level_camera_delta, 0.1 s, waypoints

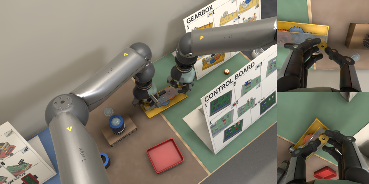R 133 892 484, -1 100 -1, 97 0 -23, 14, tips 0 -14 144, 23 13 146, 0 18 147, -23 4 143. L -14 891 416, 1 100 -1, -85 0 -52, 12, tips 0 14 144, 23 -14 146, 0 -17 146, -23 -5 143. Base. Camera 961, -4 89 46, 100 5 0

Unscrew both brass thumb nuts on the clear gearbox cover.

R504502498500436501486t500502499i500499500m500497500r500500500 L499501496500436500488t500498499i500501499m500502499r500499501 B500500500
